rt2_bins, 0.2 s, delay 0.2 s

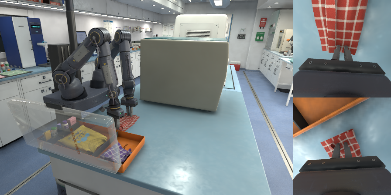R 388 -162 14, 5 0 -100, -95 31 -4, 13. L 383 28 15, 4 0 -100, -100 0 -4, 13. Base. Camera 932 -1031 579, -35 87 -34, 93 38 2

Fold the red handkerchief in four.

0 130 127 129 128 129 128 204 131 128 128 128 129 128 197 128 128 128
